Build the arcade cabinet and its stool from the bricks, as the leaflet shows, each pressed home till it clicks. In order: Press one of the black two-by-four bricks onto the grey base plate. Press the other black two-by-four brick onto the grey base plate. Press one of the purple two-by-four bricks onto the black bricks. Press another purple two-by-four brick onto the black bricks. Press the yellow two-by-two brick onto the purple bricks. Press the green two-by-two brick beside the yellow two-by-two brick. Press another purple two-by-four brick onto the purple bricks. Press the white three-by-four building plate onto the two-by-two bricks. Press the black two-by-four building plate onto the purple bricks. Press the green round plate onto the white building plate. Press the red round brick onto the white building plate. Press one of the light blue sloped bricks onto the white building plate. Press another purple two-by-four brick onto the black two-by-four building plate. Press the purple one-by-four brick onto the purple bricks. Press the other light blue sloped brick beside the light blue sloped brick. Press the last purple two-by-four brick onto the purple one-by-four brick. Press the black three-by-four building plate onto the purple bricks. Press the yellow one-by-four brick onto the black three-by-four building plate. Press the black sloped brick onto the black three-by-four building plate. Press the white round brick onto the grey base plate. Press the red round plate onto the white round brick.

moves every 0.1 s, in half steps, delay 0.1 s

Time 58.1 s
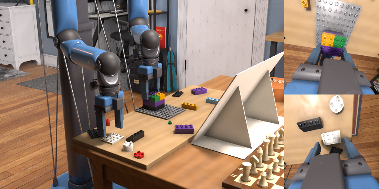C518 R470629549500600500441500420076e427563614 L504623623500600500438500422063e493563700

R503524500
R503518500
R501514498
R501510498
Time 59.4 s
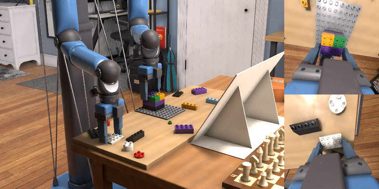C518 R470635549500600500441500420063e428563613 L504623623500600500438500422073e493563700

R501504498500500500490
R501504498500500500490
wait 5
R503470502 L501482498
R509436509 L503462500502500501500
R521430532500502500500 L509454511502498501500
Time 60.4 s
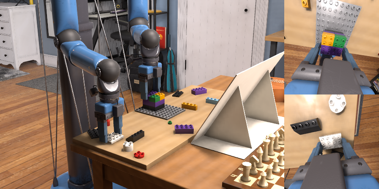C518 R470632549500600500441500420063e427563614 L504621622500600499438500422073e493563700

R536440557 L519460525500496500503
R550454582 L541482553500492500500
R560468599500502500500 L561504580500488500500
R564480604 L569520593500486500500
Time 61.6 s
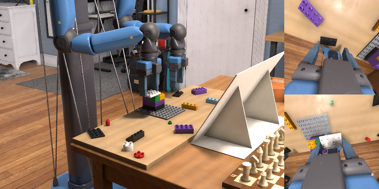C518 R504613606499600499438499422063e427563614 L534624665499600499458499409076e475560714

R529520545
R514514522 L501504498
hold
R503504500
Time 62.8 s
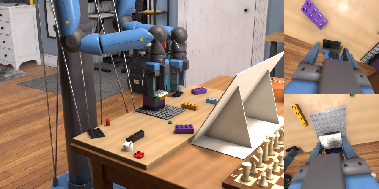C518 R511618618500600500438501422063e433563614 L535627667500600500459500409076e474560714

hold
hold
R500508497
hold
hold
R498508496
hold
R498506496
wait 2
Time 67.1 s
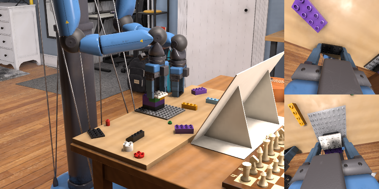C518 R510619617499600501438500422073e432563614 L535634667500600500459500409063e475560713

R504472476498504499500 L479422468500508500500
R507476451500508500460 L460430442500516500500
R512488420500514500460 L443448421500520503500
R515504395500518500460 L435464405500520503500
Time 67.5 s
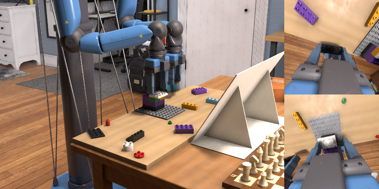C518 R511612610500600500434500425073e433563614 L529617658501600500452501412063e477560716

R517514385500518500500 L429478396500518503500
R517518385500518500460 L427488395500516503500
R515522395499518502465 L429498399499512502500
R513524409497516500500 L435504408499508502500
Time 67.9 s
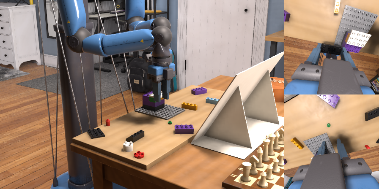C518 R514615586500600501424501435033e439562611 L513612636501600501441501419063e489562711

R509528435497510500500 L451514431499506502500
R506530463498506499500 L468520455
R505520486 L484516477
R503508495
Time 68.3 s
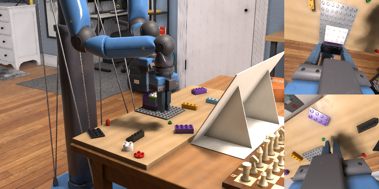C518 R515620574500600500420500440013e444561606 L504615623501600500438501421063e493563700

R503504500
hold
hold
hold
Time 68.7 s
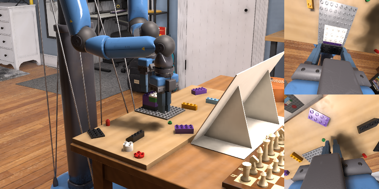C518 R515620574500600500420500440013e444561606 L504615623500600500438500421063e493563700

hold
L500512497
L500518497
L502516497499500502500
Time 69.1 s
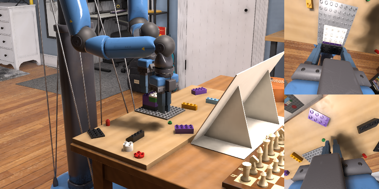C518 R515620574500600500420500440013e444561606 L503617623500600500438500421063e493563700

L502512497
L504510498
L504510498
hold
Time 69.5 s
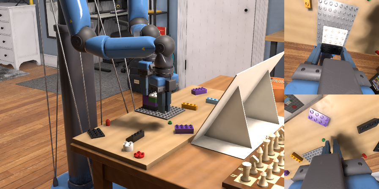C518 R515620574500600500420500440013e444561606 L504618623500600500438499421063e493563700

hold
L502512497
L502520497
L501524498
L501526498
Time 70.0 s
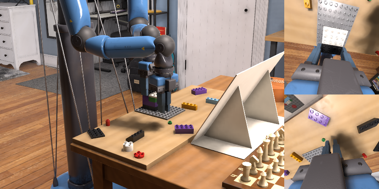C518 R515620574501600499420500440013e444561606 L504618623500600500438500421063e493563700

L501524498
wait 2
L501514498
L501506498502500501510
L501506498502500501509
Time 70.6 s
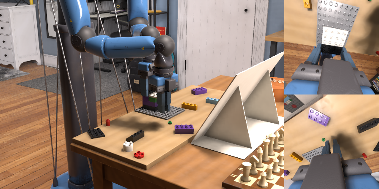C518 R515620574501600499420500440013e444561606 L504619623500600499438500421063e493564700

hold
hold
hold
hold
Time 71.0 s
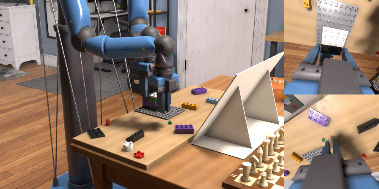C518 R515620574501600500420500440013e444561606 L504619622500600500438500421072e493563700

L503500500
L503488500
L506476499500498500500
L519466501500488500500
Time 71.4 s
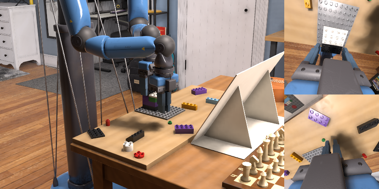C518 R515620574500600500420500440013e444561606 L504617623499600500438500421072e493563700

R504506501 L540464506500474500503
R517514517 L571480513500452500500
R530522533 L600500521500434500500
R531526536 L613514523502426501500
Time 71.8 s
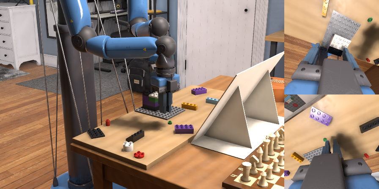C518 R517622576501600500420500440013e445561606 L515611625499600499462499407075e493563700

R525526527 L615520524503424500500
R514518515 L613524523501424498500
L612524522501424498500
L612526522501424498500
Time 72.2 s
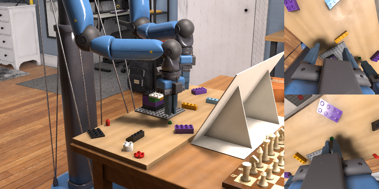C518 R521625582500600499420500440013e448561607 L540614631499600499519500402075e496563695

L613528523501424498500
L609530523501428498500
L598534520501434498500
L571536513501452498500
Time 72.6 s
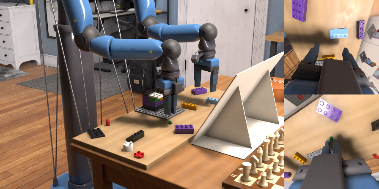C518 R521625582500600500420500440013e448561607 L566621636499600500572501431075e507561687

L541536507500472497500
L520524502500486497500
hold
hold
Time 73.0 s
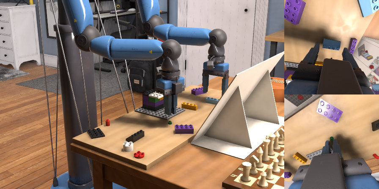C518 R521625582500600500420500440013e448561607 L571625638500600499581500442075e510561686

hold
hold
hold
R504504498 L502506497
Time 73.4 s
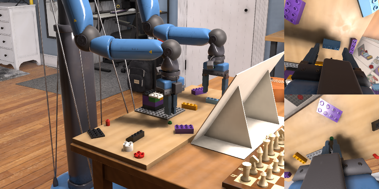C518 R521625582500600500420500440013e448561607 L571625638500600499581500441075e510561686

L502506497
hold
hold
R501512498502476501500
R500518500502456501500
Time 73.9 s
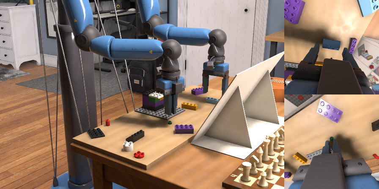C518 R521625581501600500420500440013e448561607 L571625637500600499581500441075e511561686

R502526501500468500500
R502532501
R501532498499498502500
R501528498
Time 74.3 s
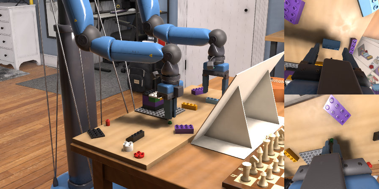C518 R521630582500600500434500425013e448560607 L571625637500600499581500441075e511561686

R503520500
R503514500501500498488
hold
hold
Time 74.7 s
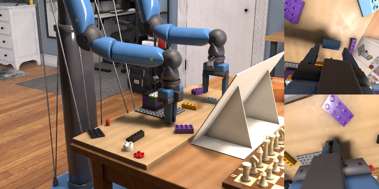C518 R521634582500600500435500424013e449560606 L571625637500600499581500441075e511561686

hold
hold
R501506498
hold
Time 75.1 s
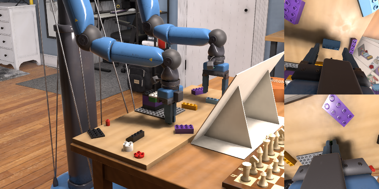C518 R521634582500600500435500424008e449560606 L571625637500600499581500441075e511561686

hold
R501470498
R501436506
R499422529499498502500
R498424555499496502500
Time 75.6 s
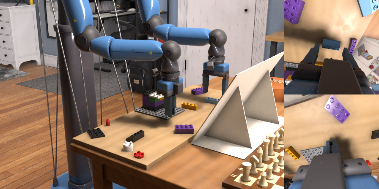C518 R521624583500600500435500424008e447561607 L571625637500600499581500441075e511561686

R496442585502496501500
R496462607502496501500
R495480611502496501500
R494492603502496501500
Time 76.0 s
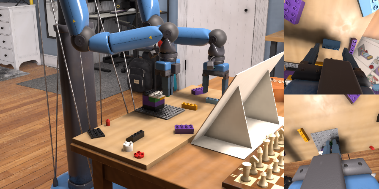C518 R520612603500600499437499422008e443562612 L571625638500600499581500441075e511561686

R496506578
R498516552
R500514527
hold
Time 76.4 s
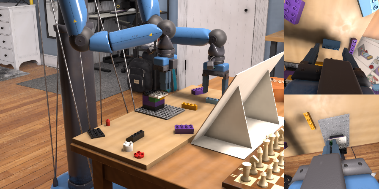C518 R518613618500600499438499422008e441562615 L571625637500600499581500441075e511561686

hold
hold
R503506500
R503510500
R503514500
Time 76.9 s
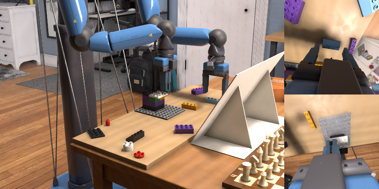C518 R519614618500600500438500422008e441562615 L571625637500600499581500441075e511561686

R501514498
R501510498
hold
hold
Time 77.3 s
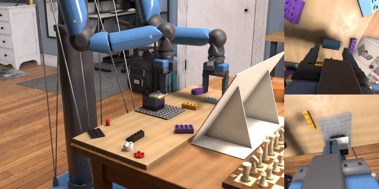C518 R519615619500600500438500421008e441562615 L571625637500600499581500441075e511561686

R501508498
R501512498
R501514498500500500500
hold
R501510498
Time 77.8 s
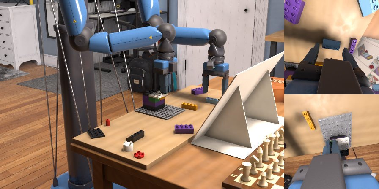C518 R519616619500600500438500421008e441562615 L571625637500600499581500441075e511561686

R501510498500500500500
hold
hold
R501508498
R501504498500500500510
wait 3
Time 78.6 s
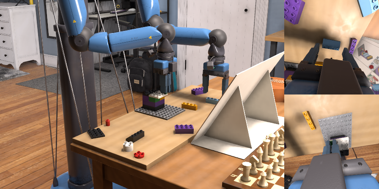C518 R519616619500600500438500422008e440562615 L571625637500600499581500441075e511561686

hold
hold
R504500498
R503490500
R498478496
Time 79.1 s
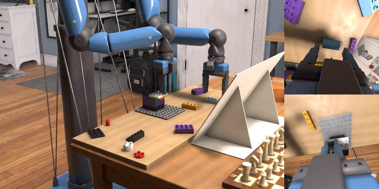C518 R519616618500600500438500422018e440562615 L571625637500600499581500441075e511561686

R475476480499496502500
R448482459500494503509
R422500440502492501500
R404516428500490500500
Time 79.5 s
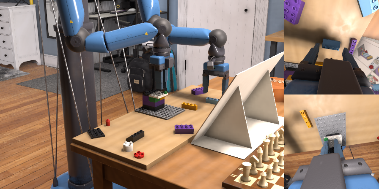C518 R513611614500600500440500420018e435563614 L571625638500600499581500441075e511561686

R396524425500490500500
R396526425500490500500
R398528423497490500500
R398530423497488500500
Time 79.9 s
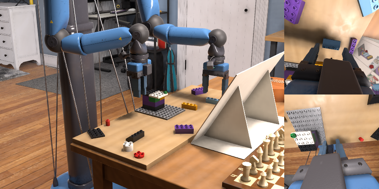C518 R488615596500600501447501415027e412562620 L571625637500600499581500441075e511561686

R404532428499490502500
R414534435499492502500
R437538454499492502500
R464538472
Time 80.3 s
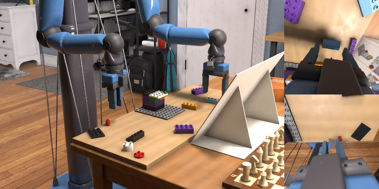C518 R469620583501600501452501412027e407560629 L571625637500600499581500441075e511561686

R483526486
hold
hold
hold
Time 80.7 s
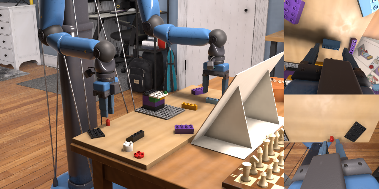C518 R464625580500600500454500411027e408560632 L571625637500600499581500441075e511561686

hold
hold
hold
R501502498
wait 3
R502510497500488500500
R502518497500476500500
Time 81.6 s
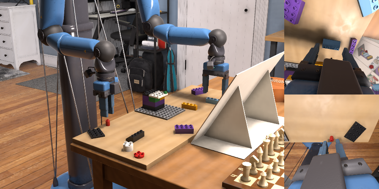C518 R464625580500600500454500411027e408560632 L571625637500600499581500441075e511561686

R503526500500482500500
R503530500
R501530498
R501526498
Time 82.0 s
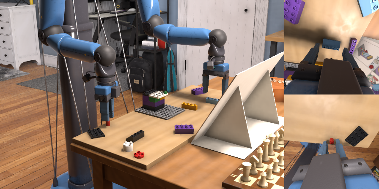C518 R464630579500600500465500406027e408560632 L571625637500600499581500441075e511561686

R500520500
R501512498
R501508498
hold
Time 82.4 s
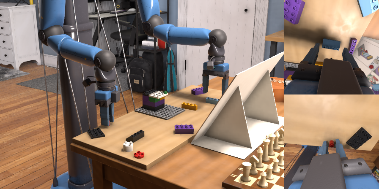C518 R464633579500600500465500406027e409560631 L571625637500600499581500441075e511561686

hold
R503502500500500500473
hold
hold
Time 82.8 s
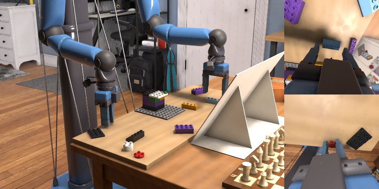C518 R464633579500600500465500406027e409560631 L571625637500600499581500441075e511561686

hold
hold
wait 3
R503466500500502500500
R511430505500504500500
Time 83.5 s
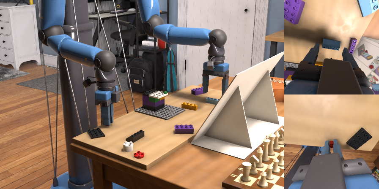C518 R464633579500600500465500406015e409560631 L571625637500600499581500441075e511561686

R534422521500510500500
R562430536500518500500
R588446552502524501500
R603464562502526501500
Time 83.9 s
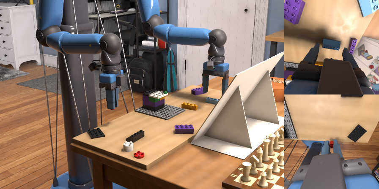C518 R471617584500600499457499410015e407560628 L571625638500600499581499441075e511561686

R610478565502522501500
R611486568503520500500
R608494566501516498500
R598504562501510498500
